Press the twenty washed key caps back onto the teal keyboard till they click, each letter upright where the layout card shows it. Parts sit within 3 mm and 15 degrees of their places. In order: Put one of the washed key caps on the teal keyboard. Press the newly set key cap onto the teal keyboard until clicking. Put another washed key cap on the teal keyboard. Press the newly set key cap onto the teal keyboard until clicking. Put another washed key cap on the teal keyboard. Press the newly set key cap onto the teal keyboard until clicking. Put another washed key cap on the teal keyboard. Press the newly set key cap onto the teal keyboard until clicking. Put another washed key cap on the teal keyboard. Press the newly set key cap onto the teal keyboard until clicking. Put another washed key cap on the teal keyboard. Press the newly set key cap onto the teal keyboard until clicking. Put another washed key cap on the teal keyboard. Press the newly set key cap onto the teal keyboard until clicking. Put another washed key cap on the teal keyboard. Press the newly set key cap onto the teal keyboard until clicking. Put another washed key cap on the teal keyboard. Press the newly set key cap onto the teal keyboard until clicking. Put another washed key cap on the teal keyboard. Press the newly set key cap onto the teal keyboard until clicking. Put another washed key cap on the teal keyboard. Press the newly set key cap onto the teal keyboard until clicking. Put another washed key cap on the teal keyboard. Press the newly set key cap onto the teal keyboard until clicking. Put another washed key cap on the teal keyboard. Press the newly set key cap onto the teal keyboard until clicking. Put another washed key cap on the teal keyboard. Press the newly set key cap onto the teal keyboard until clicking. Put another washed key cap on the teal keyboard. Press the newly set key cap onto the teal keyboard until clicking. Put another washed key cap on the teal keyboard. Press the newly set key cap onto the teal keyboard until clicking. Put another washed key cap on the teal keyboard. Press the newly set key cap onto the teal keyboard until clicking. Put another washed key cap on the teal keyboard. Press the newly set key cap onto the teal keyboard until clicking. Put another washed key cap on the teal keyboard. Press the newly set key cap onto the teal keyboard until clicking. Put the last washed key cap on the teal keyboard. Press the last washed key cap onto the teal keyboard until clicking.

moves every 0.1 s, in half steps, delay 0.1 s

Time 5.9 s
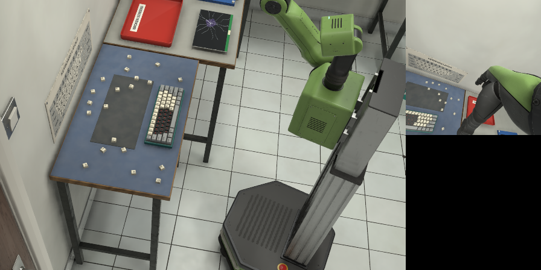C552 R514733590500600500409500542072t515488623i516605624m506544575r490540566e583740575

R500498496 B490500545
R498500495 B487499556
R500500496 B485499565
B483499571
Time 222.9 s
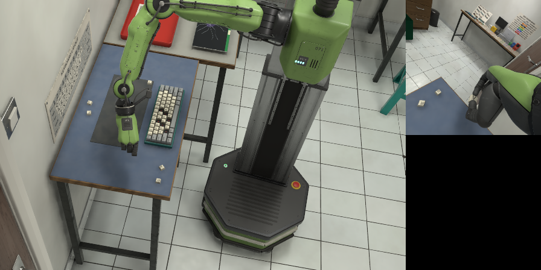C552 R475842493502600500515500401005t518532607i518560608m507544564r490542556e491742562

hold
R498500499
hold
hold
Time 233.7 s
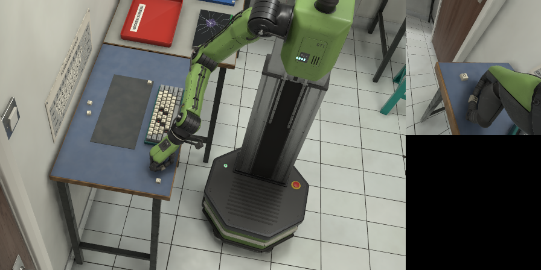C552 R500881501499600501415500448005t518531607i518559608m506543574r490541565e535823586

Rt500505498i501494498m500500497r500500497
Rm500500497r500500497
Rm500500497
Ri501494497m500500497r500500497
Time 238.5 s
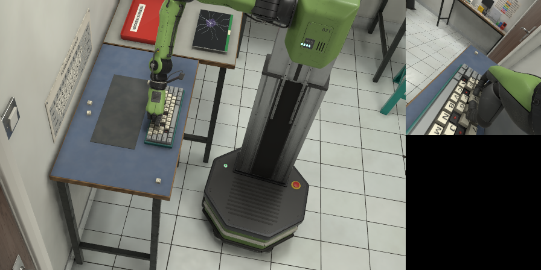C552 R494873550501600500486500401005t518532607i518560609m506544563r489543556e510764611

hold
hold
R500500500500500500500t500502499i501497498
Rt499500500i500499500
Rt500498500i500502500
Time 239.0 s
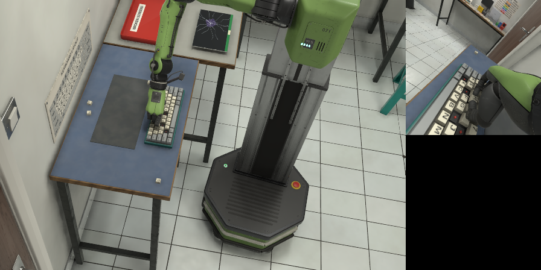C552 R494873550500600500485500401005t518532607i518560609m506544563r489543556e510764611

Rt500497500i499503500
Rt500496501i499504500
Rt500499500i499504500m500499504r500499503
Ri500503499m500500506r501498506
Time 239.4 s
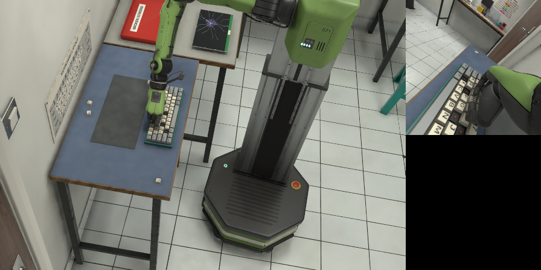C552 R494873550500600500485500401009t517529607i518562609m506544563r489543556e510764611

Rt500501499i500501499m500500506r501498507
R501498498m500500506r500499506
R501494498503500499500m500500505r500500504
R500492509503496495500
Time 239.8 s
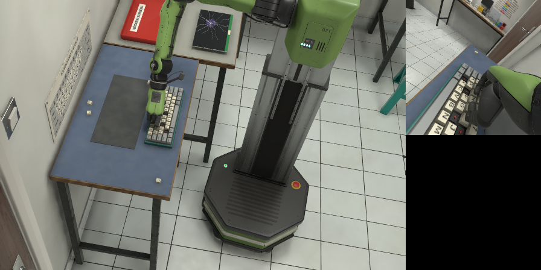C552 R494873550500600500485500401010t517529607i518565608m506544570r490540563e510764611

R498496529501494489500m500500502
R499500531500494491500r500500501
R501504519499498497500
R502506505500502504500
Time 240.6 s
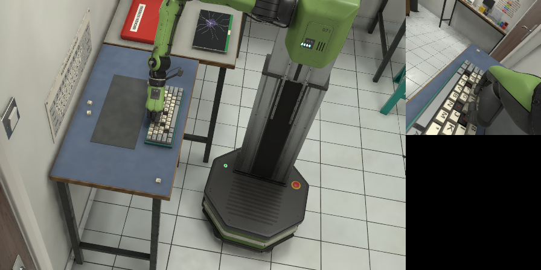C552 R494874554502600501487501401009t517529606i518564606m506543574r490541566e510764612

R501506503501502503500
Ri499501502
Ri499501503
hold
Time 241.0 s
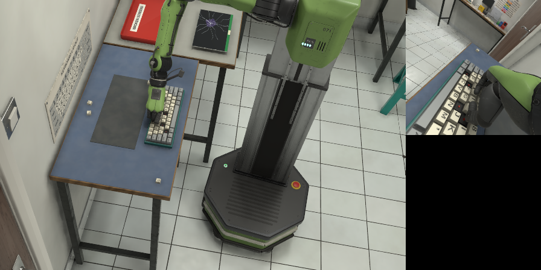C552 R494874554501600501486501401009t517530605i518563606m506543574r490541566e511764612

Ri499502504
R501496503504498497500t501499502i499503504
R499482502509494491500
R485472499511494488500t499492501i498512503
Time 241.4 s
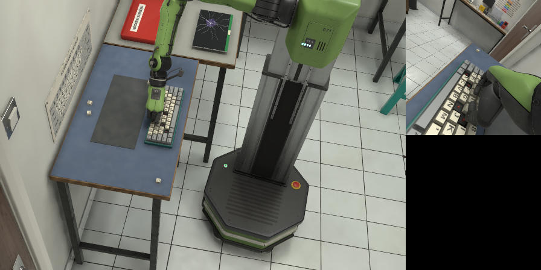C552 R494872554504600503488504401010t518529607i517565609m506544574r490541566e508761610

R456468497508496490500t499493500i499509500
R430472503i500505498
R412474511502500501500t500498499
R403476520500504504500
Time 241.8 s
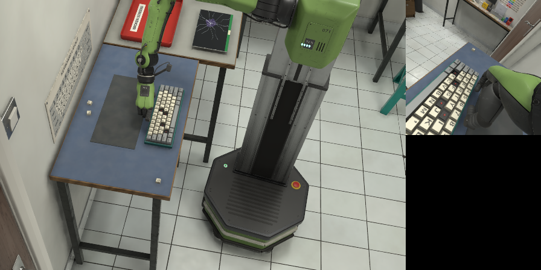C552 R484867554508599507490508401021t517522607i517573609m506544574r490541566e502755603

R399474522501506507500i500499500
R402470524500506509500i500499500
R406464526500506509500
R408460527499508511500
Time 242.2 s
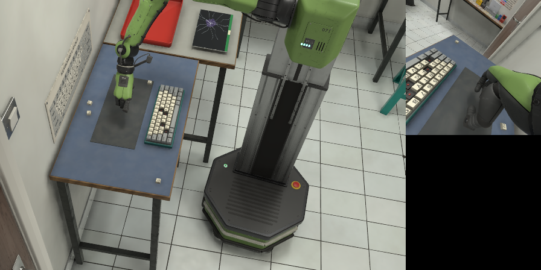C552 R463861559503600506486507401021t517522606i517572608m506544574r490541566e500753599

R408456527499508511500
R413452530498508512500
R415448531498508512500
R418444533499508513500
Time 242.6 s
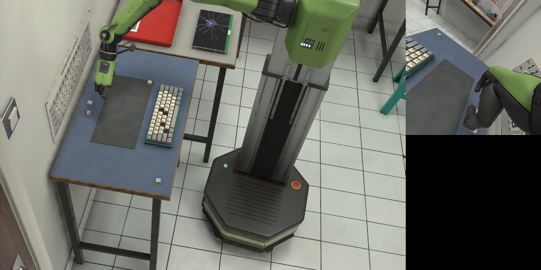C552 R443851565496600505480504402021t517522606i517572608m506544574r490541566e499753597

R423440533499510513500
R432442529499508513500
R449456522499506511500
R469472515498504508500
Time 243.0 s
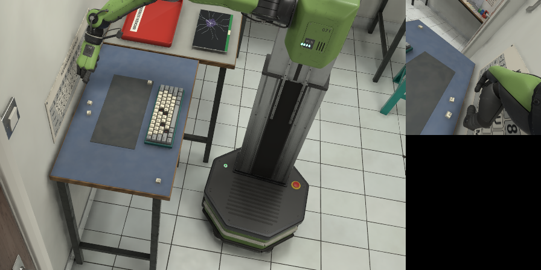C552 R427838572486599505473501404021t517522606i517572608m506544574r490541566e497752594

R486488508
hold
hold
hold
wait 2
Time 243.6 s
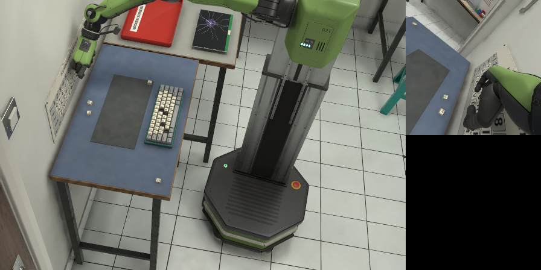C552 R425837573485599504472500404021t517522606i517572608m506544574r490541566e498752594

R500506500
R500516500e498514499
R500528500e498526499
R500540500e500536500
R500552500e502546501
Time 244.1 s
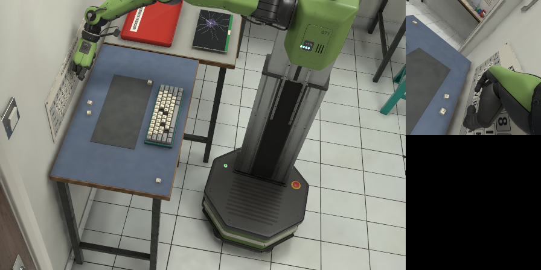C552 R425841573485599504472500404021t517522606i517572608m506544574r490541566e498758594

R500558500e501548503
R498554499e502546501
R498550499501500498500e500546500
R498546499e500544500
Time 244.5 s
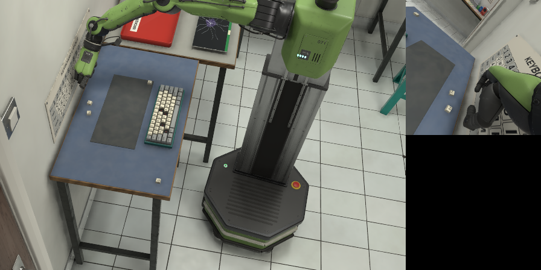C552 R425851573484599505472500404021t517522606i517572608m506544574r490541566e498766595

R498546499e500546500
R497548501e502546501
R497550501e502548501
R498548499e500546500
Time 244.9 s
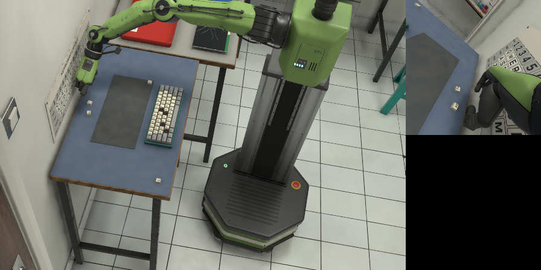C552 R425861573484599505472501404021t517522606i517572608m506544574r490541566e498776595

R498546499e500546500
R498546499e500546500
R497544501e500546500
R497536501e499544497
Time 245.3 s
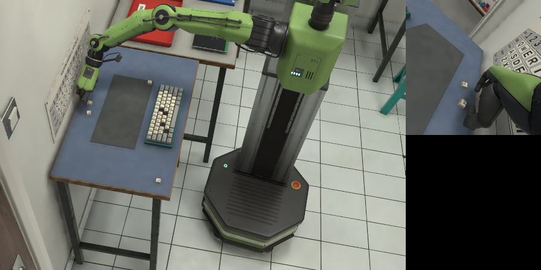C552 R425873573484599505472501404021t517522606i517572608m506544574r490541566e498788595

R497524501e499532497
R500510500
hold
hold
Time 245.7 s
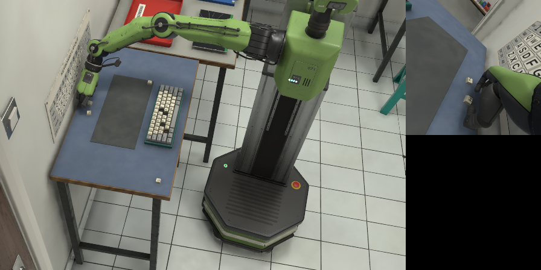C552 R425877573485599505472501404021t517522606i517572608m506544574r490541566e497792594

hold
hold
R503506499t500503500i500496499
R505508498t500505500i500495499
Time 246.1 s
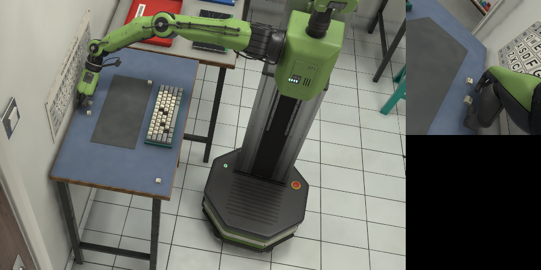C552 R425877573485599505472501404021t517522606i517572608m506544574r490541566e497792594

Ri501495500
R500502500499500502500t500503500
R500508500500500504500t500502500
R503514499502500505500t500502500i500499500
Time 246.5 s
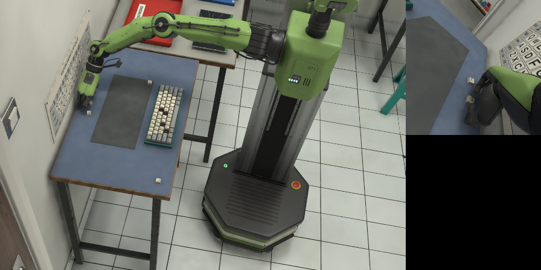C552 R425878573485599505472500404013t517527606i518566608m506544574r490541566e498793595

R503514499t500499500i500497499r500500499
R501508498501500503500t500501500i499500500r500499500
R500504500
R500500500499500502500i500501500
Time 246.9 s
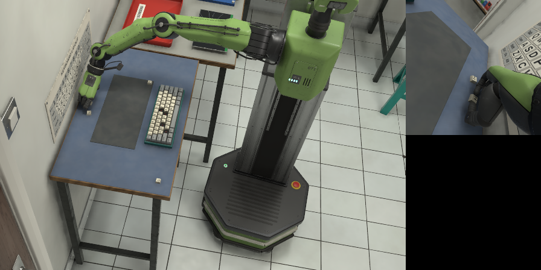C552 R425880573482598506472500404012t517527606i518564607m506544574r490540566e498793595

hold
Rt500503500i500496500r500501500
Rt500504500i500495500
Rt500504500
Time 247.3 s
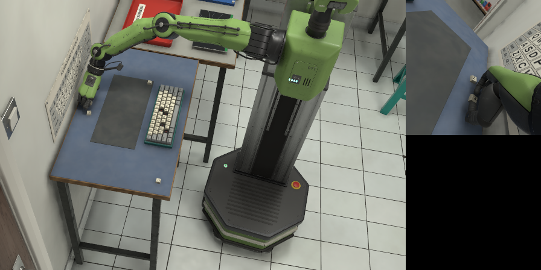C552 R425880573481598505472500404010t517529606i518565608m506544574r490540566e498794595

Ri501495500
Rt500502500i500495500
Rt501500500i500499500
Rt501500499i501498499r500500499
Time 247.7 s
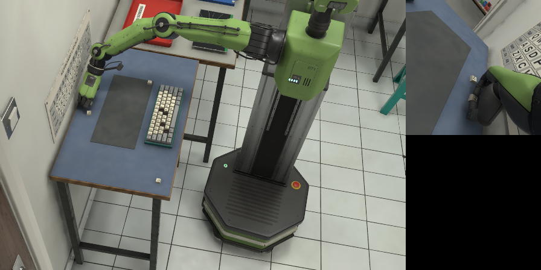C552 R425880573481598505472500404004t517532607i518560609m506544574r490541566e498794595

Rt501503497i501496497m500500497r500500497
Rt500503498
Rt500505498i500495498m500500497r500500497
Rm500500497r500500497
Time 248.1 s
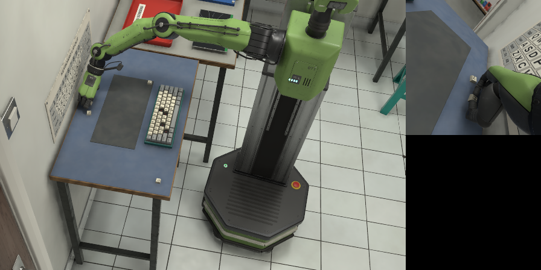C552 R425880573481598505472500404004t518533606i518560608m507544572r490541564e498794595

Ri501494498m500500497
Rm500500497r500500497
hold
R502496501t500504498m500500497r500501497
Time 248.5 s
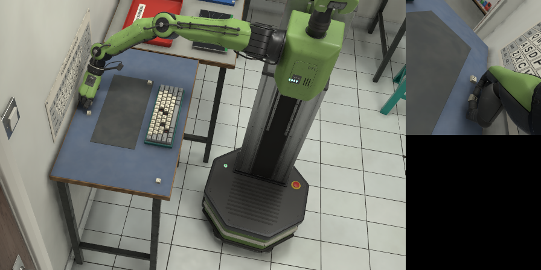C552 R425880573481598505472500404004t518533606i518560608m507544568r490541560e498794595

R502488501e500486500
R501476498e500476500
R501466498m500501497r500501498e500466500
R501456498e498458499
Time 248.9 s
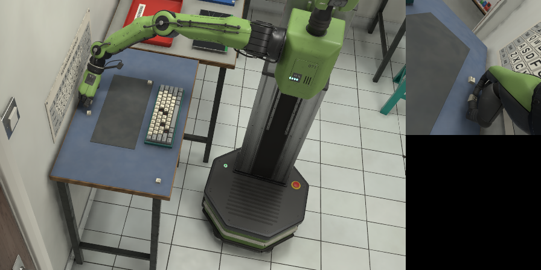C552 R425877573481598505472500404004t518533607i518559609m507544565r490542558e498789596

R502448501e499452497
R502440501e497448496
R502444501e497450496
R503450499e498452499
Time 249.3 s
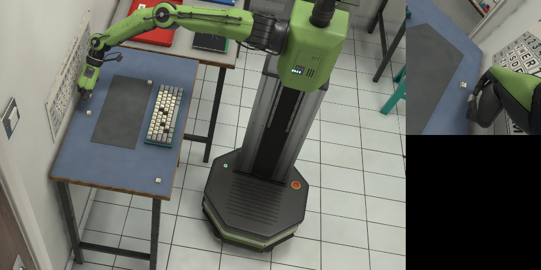C552 R425866573482598505472500404005t518533607i518559609m507545563r490542556e498779595

R505452498e500454500
R503452499e500454500
R503452499e500454500
R503452499e500454500
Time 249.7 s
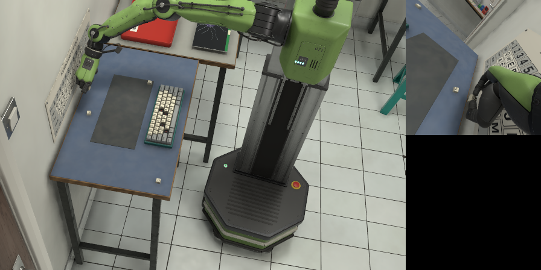C552 R425856573482598505472500404005t518533607i518559609m507545563r490542556e498769595

R504452500e500454500
R504448500e498452499
R503450499e498452499
R503452499e500454500
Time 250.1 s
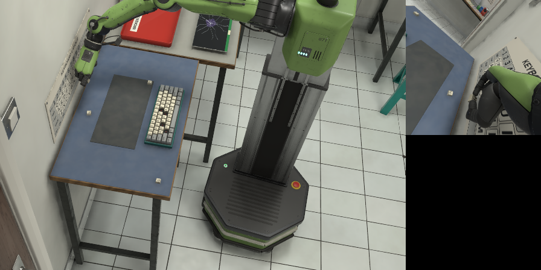C552 R425847573482598505472500404005t518533607i518559609m507545563r490542556e498761595

R504452500e500454500
R504452500e500454500
R503450499e498452499
R503452499e500454500
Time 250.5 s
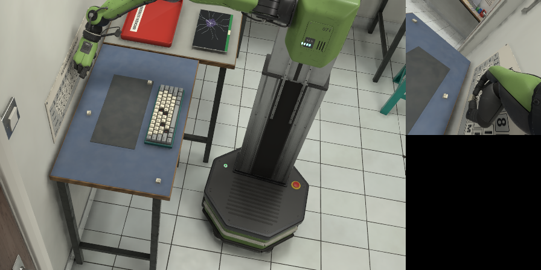C552 R425836573482598505472500404005t518533607i518559609m507545563r490542556e498749595

R503450499e498452499
R504452500e500454500
R504454500e500454500
R503462499e501458503
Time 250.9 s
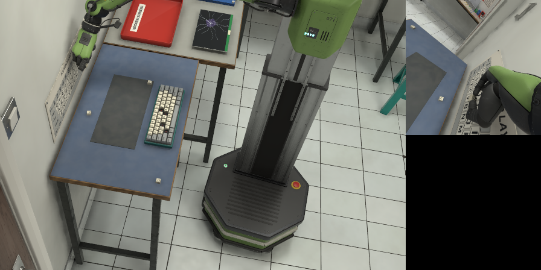C552 R425826573482598505472500404005t518533607i518559609m507545563r490542556e498739595

R503470499e501466503
R502480501e502480501
hold
hold
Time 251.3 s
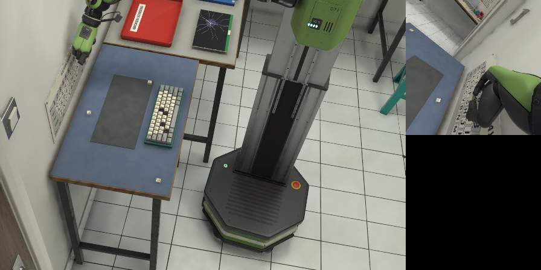C552 R425821573481598505472500404005t518533607i518559609m507545563r490542556e498734596

hold
hold
hold
R514516496501498498500
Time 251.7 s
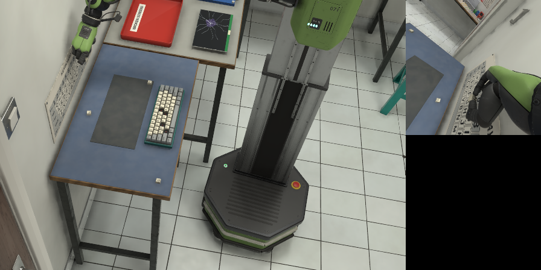C552 R425821573481598505472500404005t518533607i518559609m507545563r490542556e498734596

R530534491
R551556487499496497500
R567568482499494497500
R577574481500492496500
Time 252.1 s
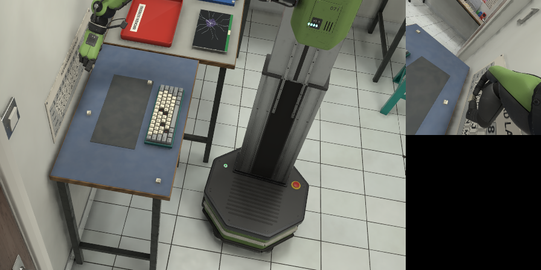C552 R435832571483598505475500403005t518533607i518559609m507545563r490542556e501737599

R580570480502492496500
R583566482501494498500
R588562482501494498500
R590558481
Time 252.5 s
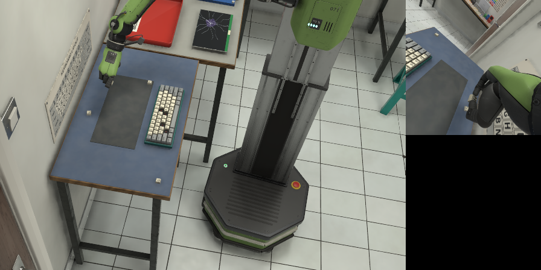C552 R450845567484599505479501402005t518533607i518559609m507545563r490542556e504741603

R593556485501494498500
R595552486
R595548484500496500500
R597544485499496502500
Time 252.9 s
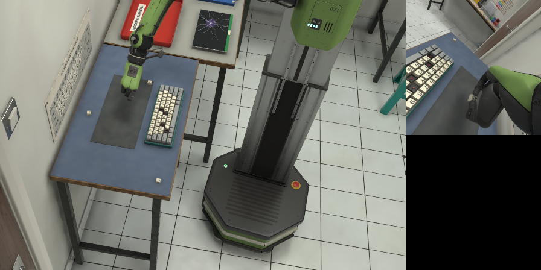C552 R472858563484599505482502402005t518533607i518559609m507545563r490542556e512749611

R601542487499496502500t500504498i501494496r500501500
R601540487499496502500
R598538488
R577534492499500502500
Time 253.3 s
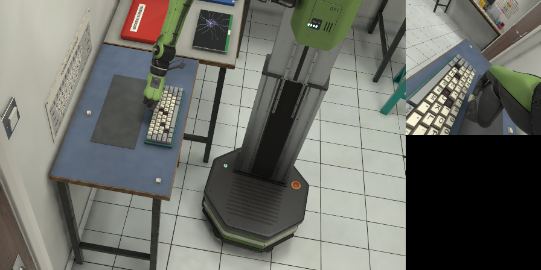C552 R490866561483598504485502401005t518532607i518559608m507545563r490543556e520756616

R552528497499500502500
R526514498
R509504500
hold
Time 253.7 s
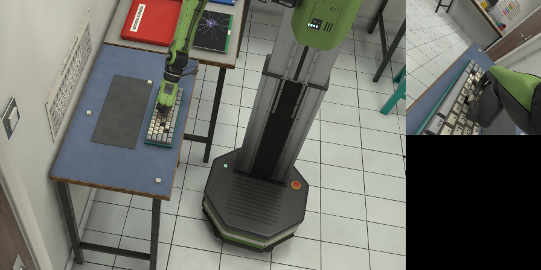C552 R500870560482598504485501401005t518532607i518559608m507545563r490543556e529763619

hold
hold
R502502501499500502500
R503508499499498502500
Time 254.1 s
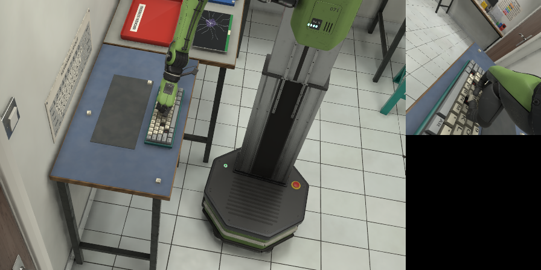C552 R500871560482598504485501401005t518532607i518559608m507545563r490543556e529763619

R503510499498498504500
R503508499
R501506498501500503500
R500504500
